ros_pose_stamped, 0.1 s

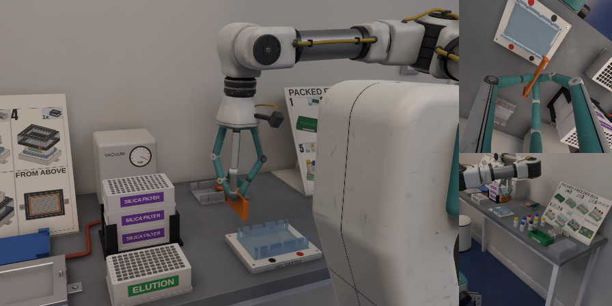R 495 -9 96, 1 0 -100, -3 100 0, 1, tips 0 -8 198, 4 4 198, -4 4 198. Camera -163 280 413, 88 -37 -30, -37 -93 4
pose: {position: {x: 0.4952, y: -0.0093, z: 0.0956}, orientation: {x: -0.013, y: 1.000, z: -0.001, w: 0.006}}
gripper: {position: 0.0006}
thumb: {thumb_x: 0.0000, thumb_y: -0.0082, thumb_z: 0.1985}
index: {index_x: 0.0044, index_y: 0.0039, index_z: 0.1980}
middle: {middle_x: -0.0044, middle_y: 0.0040, middle_z: 0.1978}

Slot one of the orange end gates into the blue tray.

pose: {position: {x: 0.4338, y: -0.0093, z: 0.0876}, orientation: {x: -0.013, y: 1.000, z: -0.001, w: 0.000}}
gripper: {position: 0.0000}
thumb: {thumb_x: 0.0000, thumb_y: 0.0022, thumb_z: 0.1945}
index: {index_x: -0.0061, index_y: -0.0041, index_z: 0.1929}
middle: {middle_x: 0.0056, middle_y: -0.0040, middle_z: 0.1928}
